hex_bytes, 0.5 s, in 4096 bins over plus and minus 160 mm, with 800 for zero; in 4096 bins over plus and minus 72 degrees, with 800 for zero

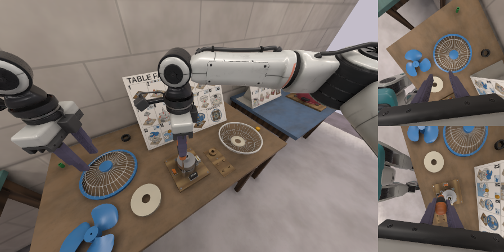R -24 344 259, 0 100 0, -16 0 99, 29. L -311 338 216, 0 100 0, -12 0 99, 50. Base. Camera 567, 0 68 73, 100 0 0

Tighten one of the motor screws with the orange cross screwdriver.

7EB8087F67F27FF20AFFF8008008008008008009B4800800800
